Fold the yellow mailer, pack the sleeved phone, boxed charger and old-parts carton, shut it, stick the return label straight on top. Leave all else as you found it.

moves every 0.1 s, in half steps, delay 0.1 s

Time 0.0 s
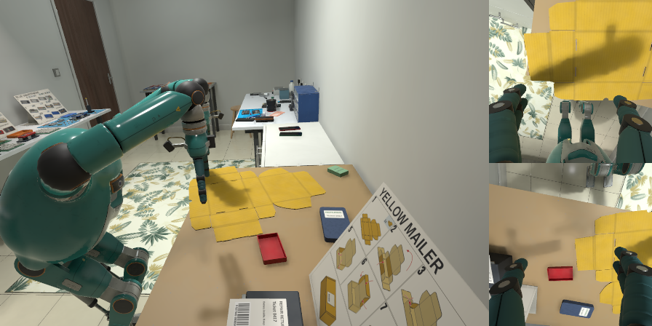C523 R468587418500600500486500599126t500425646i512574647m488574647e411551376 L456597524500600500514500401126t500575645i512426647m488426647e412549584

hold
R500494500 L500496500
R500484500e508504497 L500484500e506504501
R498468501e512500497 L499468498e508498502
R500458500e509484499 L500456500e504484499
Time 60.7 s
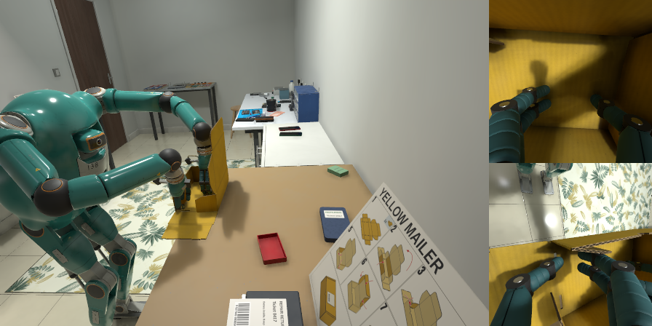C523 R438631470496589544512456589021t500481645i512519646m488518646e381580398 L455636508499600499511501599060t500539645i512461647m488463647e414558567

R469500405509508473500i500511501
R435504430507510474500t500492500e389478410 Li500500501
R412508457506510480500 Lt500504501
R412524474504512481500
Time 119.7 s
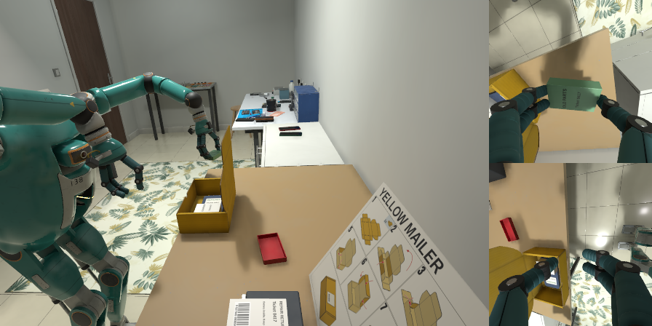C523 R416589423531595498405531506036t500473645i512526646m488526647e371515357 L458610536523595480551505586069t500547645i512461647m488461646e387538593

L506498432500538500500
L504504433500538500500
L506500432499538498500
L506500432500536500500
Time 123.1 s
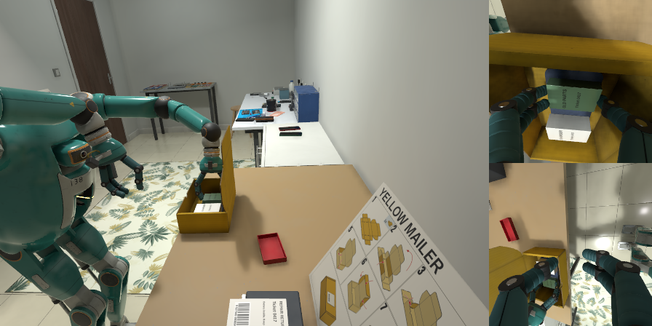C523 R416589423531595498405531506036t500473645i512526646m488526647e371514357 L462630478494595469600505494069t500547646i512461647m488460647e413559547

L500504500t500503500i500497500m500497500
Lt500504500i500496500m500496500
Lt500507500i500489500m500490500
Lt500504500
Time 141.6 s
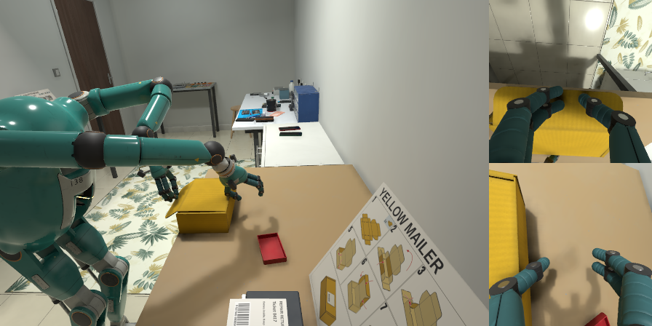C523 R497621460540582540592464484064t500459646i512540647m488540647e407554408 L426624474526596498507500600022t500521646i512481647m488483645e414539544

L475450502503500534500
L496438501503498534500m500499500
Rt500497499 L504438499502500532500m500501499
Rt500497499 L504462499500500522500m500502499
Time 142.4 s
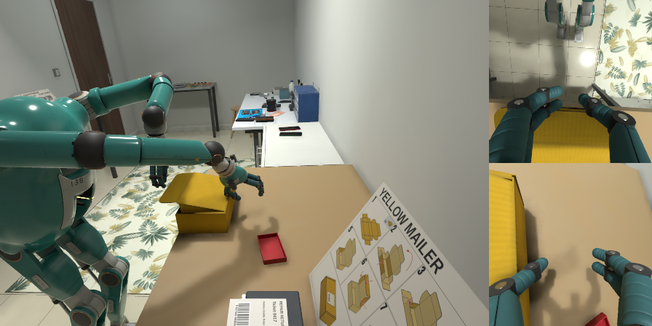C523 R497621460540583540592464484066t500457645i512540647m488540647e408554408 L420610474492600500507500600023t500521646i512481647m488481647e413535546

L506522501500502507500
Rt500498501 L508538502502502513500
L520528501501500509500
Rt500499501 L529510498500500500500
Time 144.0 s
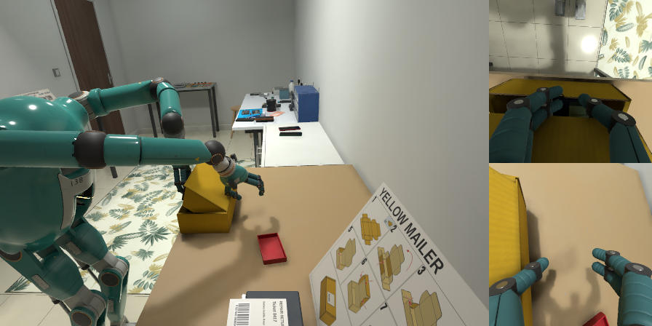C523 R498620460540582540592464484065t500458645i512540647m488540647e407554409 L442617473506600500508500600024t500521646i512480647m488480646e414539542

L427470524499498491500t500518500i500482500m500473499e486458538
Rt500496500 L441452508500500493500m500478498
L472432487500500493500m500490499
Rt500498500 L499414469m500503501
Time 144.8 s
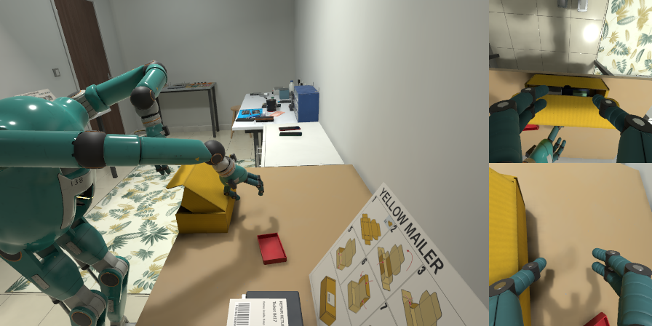C523 R497620460539583540592464484068t500455645i512540647m488540647e408554409 L430592470518598499506500600067t500542645i512459647m488457646e410522544

L503500501482400502500
L500500500481398503500
Rt500499500 L500500500479398501500
Rt500499500 L500500500481398500500e494486499
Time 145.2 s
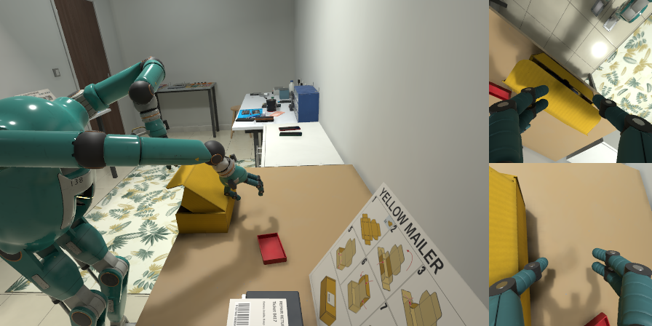C523 R497621460539583540592464484066t500457645i512540647m488540647e407554409 L430589469518598499442511580066t500542645i512459647m488458646e409519543

Rt500499500 L500502500482398502500
Rt500500501 L506500498482406502500
Rt500500501 L538506499488440500500
L564508499496478501500e507512488
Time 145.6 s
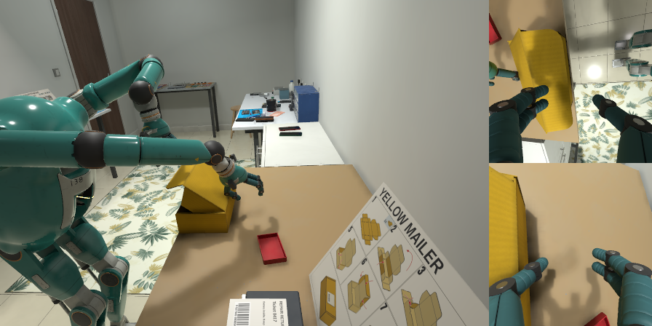C523 R497621460540583540592464484066t500457646i512540647m488540647e407554409 L431589469518598499403518517066t500542645i512459647m488458646e408517542

Rt500500499 L549508499
Rt500499499
hold
hold
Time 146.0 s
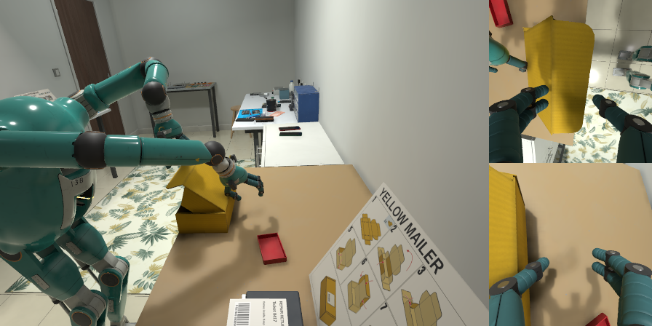C523 R497621460539583540592464484064t500459646i512540647m488540647e408554408 L440590469517598499402518507066t500542645i512459647m488458646e409519541

L500500500
Rt500498500
L507502500499500503500
L531512499500502514500
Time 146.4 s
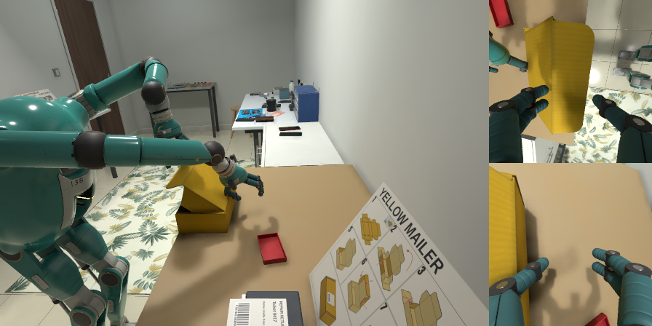C523 R497621460540582540592463484065t500458645i512540647m488540647e408554408 L440590469518598499402518507066t500542645i512459647m488458646e409519541

L549520499502504525500
L540524500502502525500
L521522499501502521500
L509522499501500521500
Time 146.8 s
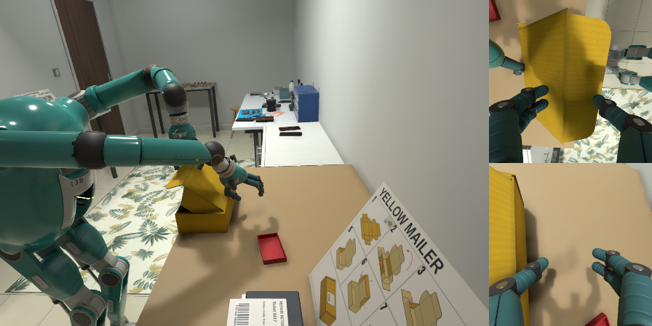C523 R497621460540583540592463484066t500458645i512540647m488540647e408554408 L447595469501600500400501509066t500542645i512459647m488458646e412526536

L506524498501500516500
L503526501501500497500
L498528501499500479500
L498530501498500471500e496484527
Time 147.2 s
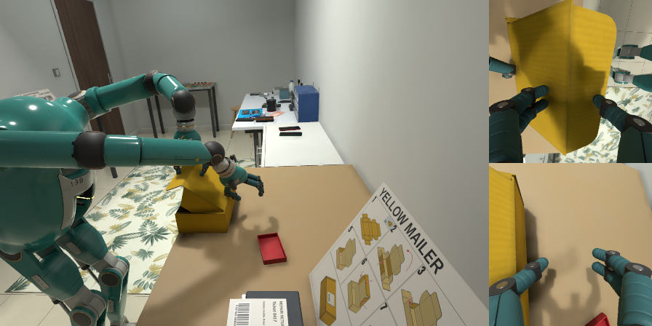C523 R497621460540582540592463484066t500458645i512540647m488540647e408554408 L448600468497600500400497509067t500543645i512459647m488458646e413531532

L503530501496500469500t500499500
L512528500498500475500t500498500
L518526498499500484500
L521524499t500497500
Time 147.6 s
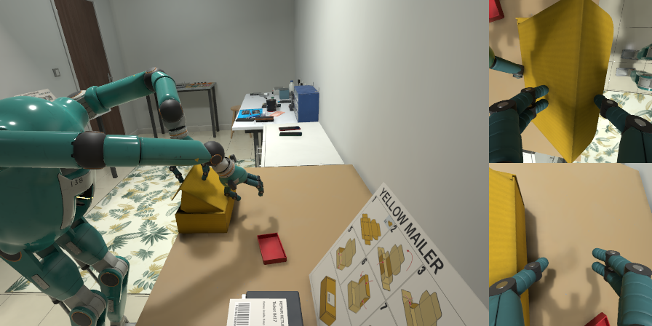C523 R497621460540582540592463484066t500458645i512540647m488540647e408554408 L450606468516599498402516509068t500544645i512459647m488458646e413529537

L523524499t500496500
L519524500501500497500t500495500
L510524501
L497520499t500494500
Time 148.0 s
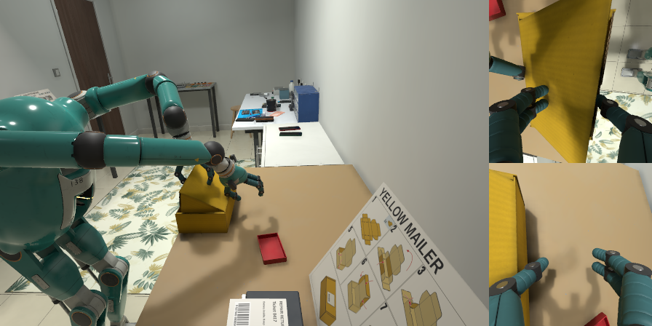C523 R497621460540582540592463484065t500458645i512540647m488540647e408554408 L453611468518598498402519509069t500545645i512459647m488458646e413532535

L488518500498500501500t500493500
L485516503500500507500t500496500i500502500m500502500
L484516501502500513500t500494500i500508500m500507500
hold
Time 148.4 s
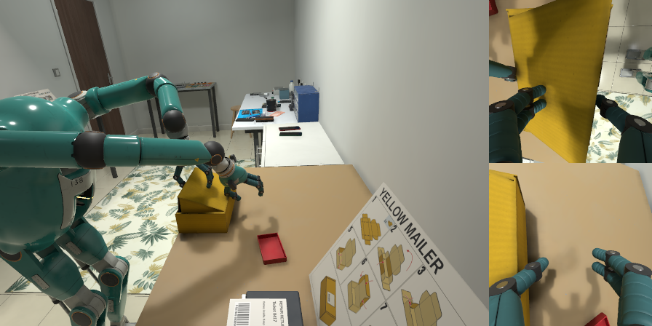C523 R497621460540582540592463484065t500458645i512540647m488540647e408554408 L451614468516599498402516509072t500544645i512455647m488455646e414534536

L493506500t500494500
L496504501501500504500t500493500
Lt500492499i500509499m500508499
Lt500492499i500510499m500509499
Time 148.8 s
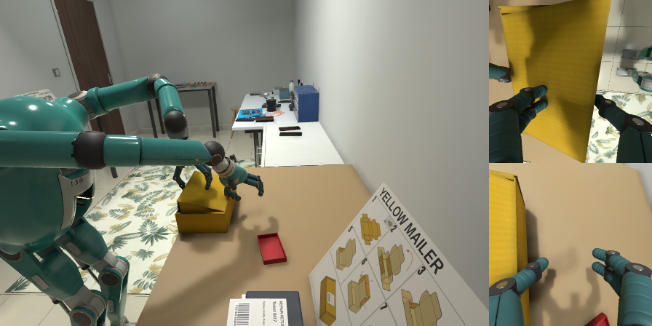C523 R497621460540582540592463484066t500458645i512540647m488540647e408554408 L450614468514599498401514509067t500542646i512458647m488458646e414535535

L487500502
Rt500499501 L448488505t500495499i500506500m500505500e494476516
L416480507t500504500i500498500m500497501e490464525
L427496505t500511501i500492501m500492501e493478519
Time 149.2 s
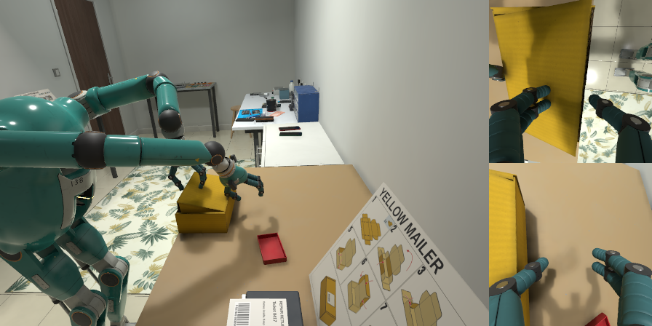C523 R497621460540583540592464484066t500457646i512540647m488540647e407554408 L443612469513599499401513509056t500536645i512463646m488463646e413533537

L459522503i500491500
L479538501i500493500m500495500
R505494497t500500499 L491540501m500498500
R514468488 L498528501
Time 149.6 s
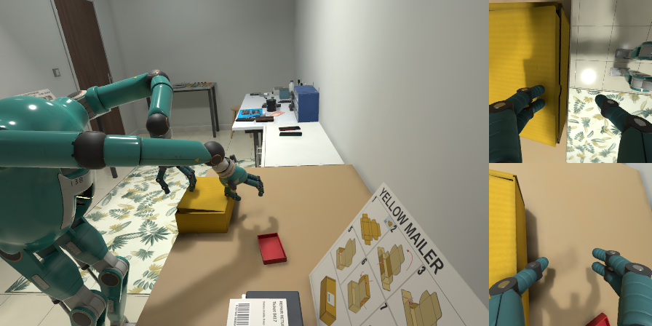C523 R497621460540583540592463484066t500457646i512540647m488540647e407554408 L435617470513599499401513509077t500547646i512453647m488453647e413531539

R522442476 L500518500i500501500
R513434458e499462479 L500514500m500501500
R502438444e494452454 L500514500
R496440438
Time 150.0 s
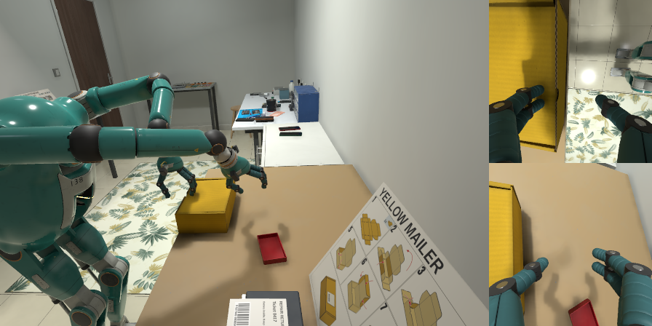C523 R500609453540582540591463484066t500458645i512540647m488540647e407550407 L435620470513599499401513509077t500547646i512453646m488453646e413534539

R496442438 L500510500i500501500m500501500
R498440439 Lm500502500
R497446447 Li500502501
R498468468 Lm500502501
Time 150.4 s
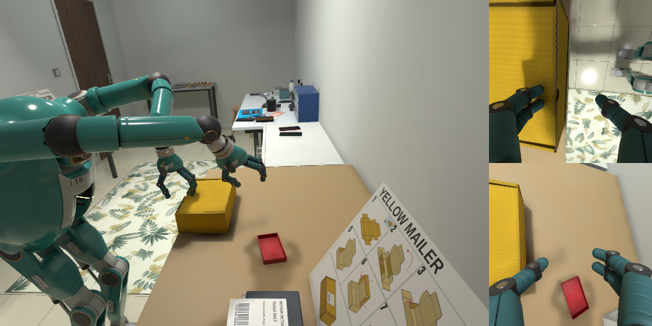C523 R499598441540582540591463484066t500458645i512540647m488540647e405541396 L435620470514599499401514509077t500547646i512453646m488453646e413534539

R501490490
Li500502501m500503501
hold
Li500502501
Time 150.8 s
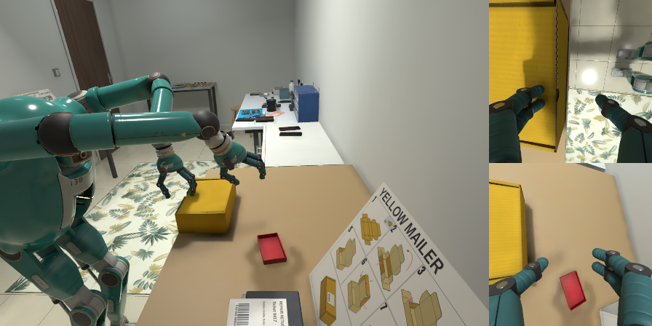C523 R499594437540582540592463484066t500458645i512540647m488540647e404539393 L435620470514599498401514509077t500547646i512454646m488453646e413534539

L500510500501500504500m500503501
L498490501501500497500i500502501
L496458501500500486500m500503501
L496430501497500478500i500501500m500501500
L491424501497500473500i500499499m500499499e482438512
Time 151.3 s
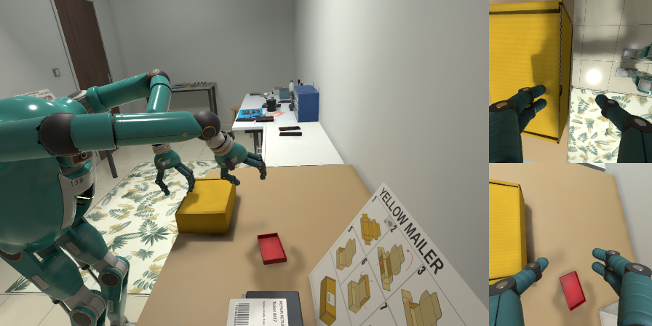C523 R499594437540582540592463484066t500458645i512540647m488540647e404539393 L435614470522598498403522509075t500547646i512455647m488456647e413531539

L493446500499500479500e484450505
L499476498
Lm500499500
L500502500
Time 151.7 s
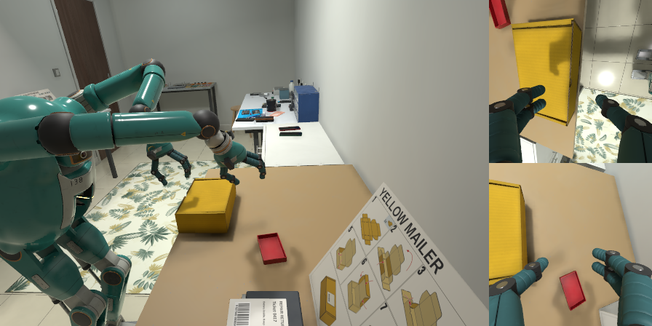C523 R499593437540582540592463484066t500458645i512540647m488540647e404539393 L434605470533594497406533508076t500547646i512454646m488455646e410521541

hold
B502497499
B505490498
B508482496
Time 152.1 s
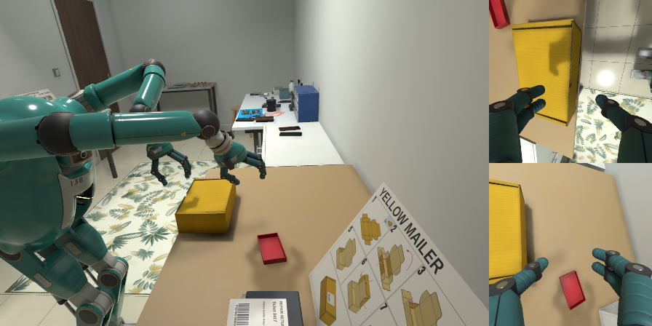C523 R499593437540582540591463484066t500458645i512540647m488540647e404539392 L434605469533594497406533508076t500547646i512454646m488454646e410521540

B510476495
B511474495
B510477495
B508484497
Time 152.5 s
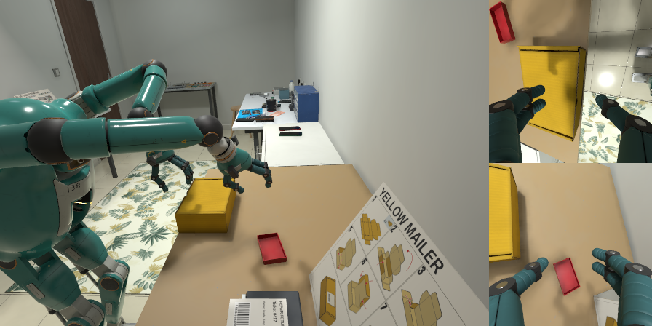C523 R502594423541582540591463483066t500458645i512540647m488540647e406539382 L438605456533594497406533510076t500547646i512454646m488454646e415521530

L501500504 B504493499
hold
hold
hold
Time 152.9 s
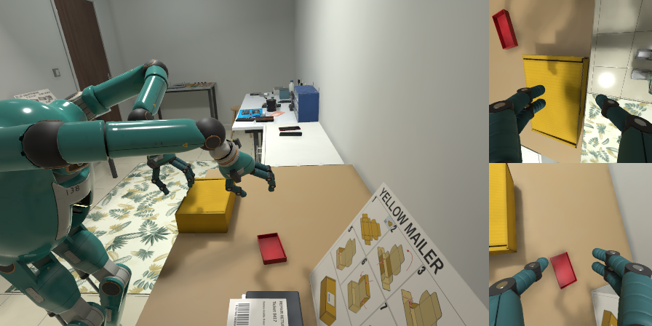C523 R504594419541582539591463482066t500458645i512540647m488540647e408539377 L440605453533594497406533510076t500547646i512454646m488454646e417521524

hold
hold
hold
hold
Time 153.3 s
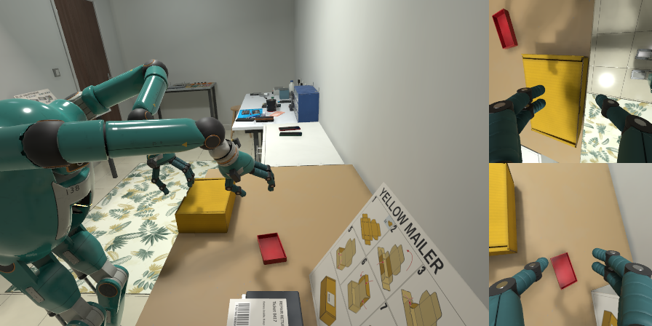C523 R503594419541582539591463482066t500458645i512540647m488540647e408539377 L439605453533594497406533510076t500547646i512454646m488454646e417521525

R486504471495504489500t500508500i500492500m500492500 L500500500511532498500t500496499i500505500m500505500
R473508441490506478500t500512500i500488500m500488500 L500500500522562497500
R464508423488508474500t500512500i500488500m500488500 L499500498528578499500
R460510421487508473500t500512500i500488500m500488500e444454422 L499500498531586496500t500497500i500503500m500503500e497490495
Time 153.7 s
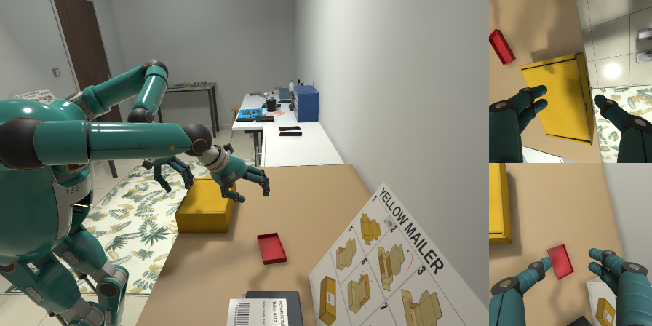C523 R500594411551579534586453482050t500466645i512533647m488533647e403535367 L439605453533594496414531541069t500544645i512458646m488458646e417521525

R463510429487506473500t500502500i500499500m500499500e449454440 L501500502528582496500t500490500i500508500m500508500
R469510441490506478500t500509498i500493498m500493498e459462460 L500500500525570498500t500499500i500501500m500501500
R473512448492506481500t500503500i500496500m500496500e470466476 L500502500521558499500t500501500i500499500m500499500
R474508450491504482500t500504500e470474476 L500500500519556497500
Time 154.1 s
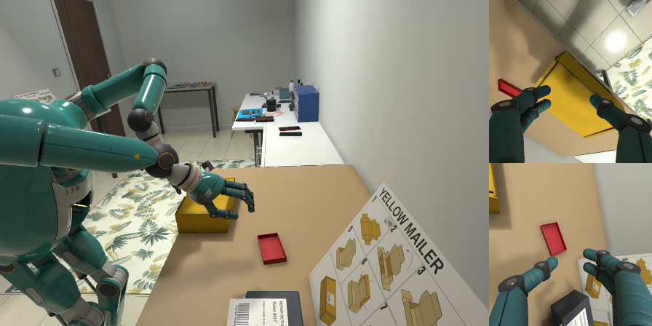C523 R493596396567571524575436482034t500474645i512525646m488525646e393526354 L439605453532595497452519586060t500539645i512462646m488462647e416520524

R474508453492504484500i500500501m500500501e464508456 L500498500519556497500
R476510451492504484500t500512497i500491498m500491498e462544441 L500500500521556499500
R477512446491506482500t500502500i500498500m500498500e456560436 L500502500521556499500m500499500
R475506435489508476500t500509497i500492498m500492498e442564433 L502498499524568496500
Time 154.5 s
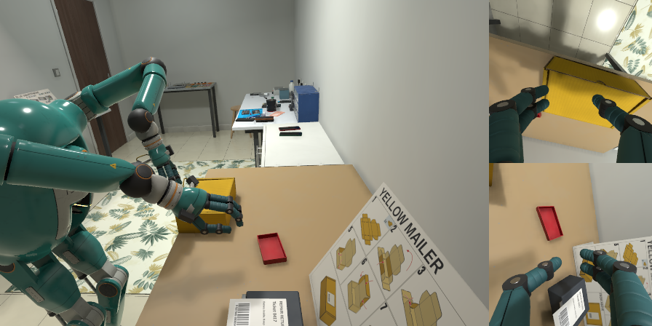C523 R487598385576563518565426485022t500481644i512520646m488520646e385528345 L439605453533594497493506600065t500542645i512460646m488460646e416519524

R466514422486508471500t500496502i500502501m500502501e434568436 L500502500529582498500
R463508414485508467500e430556443 L500496500531590496500
R461514415485508467500 L498500501534594497500
R463514417486508468500 L500502500534594497500e499498496
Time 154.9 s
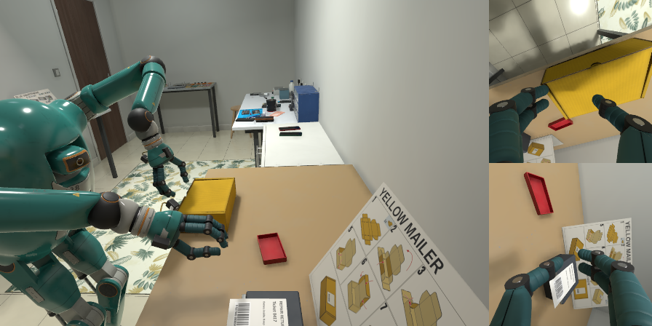C523 R479601368588546507547412489023t500480645i512520646m488520646e371541331 L439605453532595496552485584065t500542645i512460646m488459646e416518523

R464512416486508468500 L502498499533592495500
R463516414484508468500t500499500 L500500500533592495500e497492495
R463516417485508469500 L500502500531590496500
R476508444490506478500 L499500498522562497500
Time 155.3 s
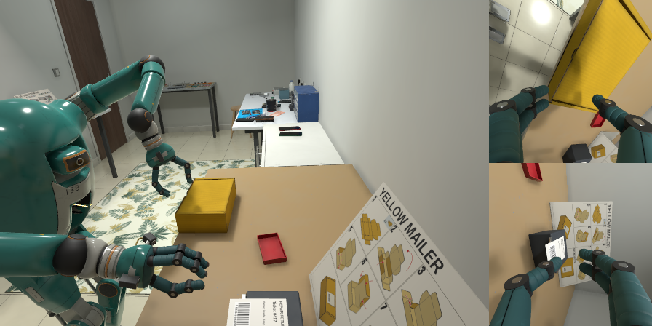C523 R471603349597525497525403498025t500478646i512520647m488521647e358550324 L439605453533594497592469525065t500542645i512460646m488459646e415517522

L499500498509526499500
R500502500
hold
hold
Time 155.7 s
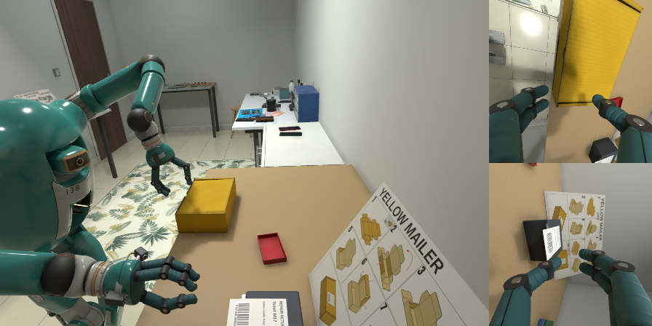C523 R469603345598518495518402500026t500478646i512521647m488521647e354553323 L439605453533594497594467504065t500542645i512460646m488459646e415517522

hold
hold
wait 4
R516530502
R531562504500502500500e539548515
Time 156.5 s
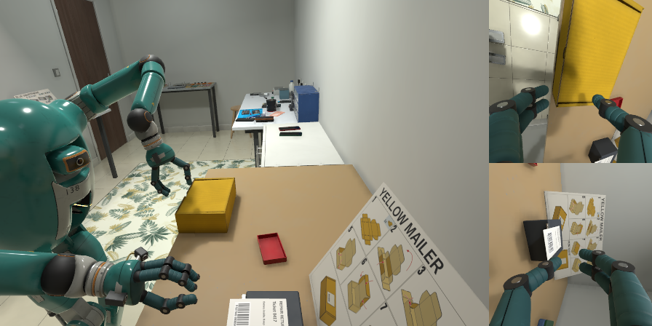C523 R470604345598518495518402500026t500478646i512521647m488521647e354553323 L439605453533594497594467505065t500542645i512460646m488459646e415517522

R537574505e545558521 L502502499
R539566505e540556524
R539544501500502500500
R539518498
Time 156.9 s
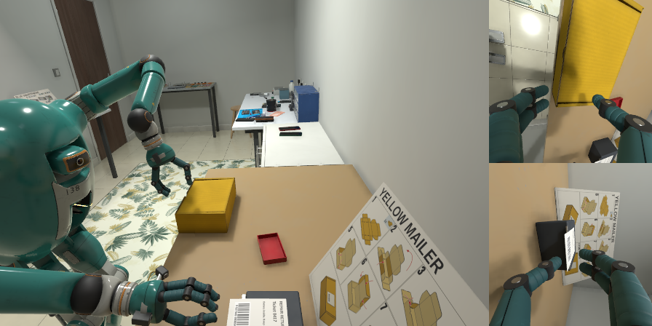C523 R478619346598518494518402500026t500478646i512521647m488521647e362565327 L439605453533594497594467505065t500542645i512460646m488459646e415517522

R539506498
R535500499
R521500499
hold
